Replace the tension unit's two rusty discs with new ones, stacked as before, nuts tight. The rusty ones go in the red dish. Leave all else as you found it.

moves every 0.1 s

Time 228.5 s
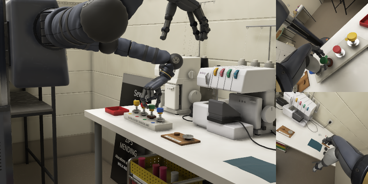C508 R532499511500600500590500544096t515488623i521606624m504606625r487607622l472604602e486491435 L515575653500600499593500536033t515477625i524429625m507430626r490460566l478461559e465507656

Lt500495500i500504500m500505500
Lt500494500i500505500m500506500
Li500505500
Lt501490497i499505499m500505498r500500499l501499500
L499500501500498500500t502480494i499508497m499509496r500500497l501499498
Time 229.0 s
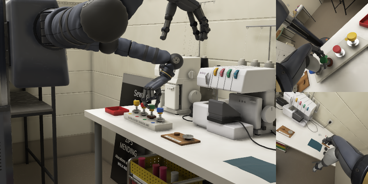C508 R532499511500600500590500544096t515488623i521606624m504606625r487607622l472604602e486491435 L515575653500600500593500536024t515473625i524434626m507434626r490460566l478461559e466507656

L499500501500487500500t502479493i499509497m499510496
L499499500500474500500t503480494r500500497l501500497
L499499500500461500500t504479493i499509497m500510496r500500497
L499499500500452500500t503480494i499509498l501500498e476501530
L499499500500448500500t503481494i499508498m500509497r500500497l500500498
